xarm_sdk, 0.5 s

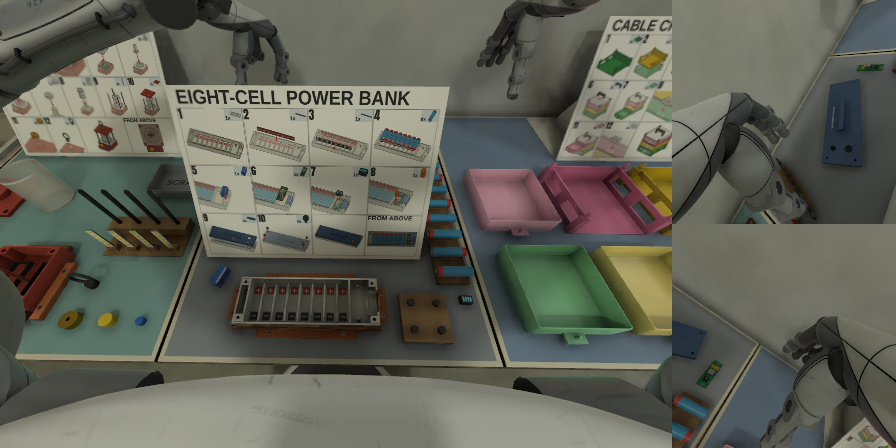R 630 -293 226, 0 0 -100, 100 0 0, 104, tips 9 -10 133, 25 112 135, 7 113 135, -11 113 131. L 640 148 199, 0 1 -100, -84 55 1, 76, tips 11 -2 134, 26 -94 135, 6 -95 135, -11 -43 72. Base. Camera 127 1 458, 57 1 -82, 1 -100 0
right.set_servo_cartesian([629.7, -293.2, 226.0, -179.9, -0.1, 90.0])
right.set_gripper_position(850)
right.move_thumb(8.8, -9.9, 133.1)
right.move_index(24.9, 112.2, 134.9)
right.move_middle(6.5, 112.7, 135.4)
right.move_ring(-11.4, 113.1, 131.4)
left.set_servo_cartesian([640.2, 148.4, 199.5, 179.7, 0.3, -123.0])
left.set_gripper_position(626)
left.move_thumb(10.7, -2.1, 133.8)
left.move_index(25.7, -94.2, 135.4)
left.move_middle(6.5, -95.1, 135.3)
left.move_ring(-11.1, -43.0, 71.8)
base.move(0.0, 0.0, 0.0)

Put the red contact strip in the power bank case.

right.set_servo_cartesian([629.8, -293.2, 225.8, -179.9, 0.0, 90.0])
left.set_servo_cartesian([686.2, 186.0, 123.4, 180.7, 0.1, -169.7])
left.set_gripper_position(308)
left.move_thumb(14.1, -22.1, 133.8)
left.move_index(25.7, -73.2, 135.5)
left.move_middle(6.5, -74.1, 135.3)
left.move_ring(-11.1, -43.6, 72.3)
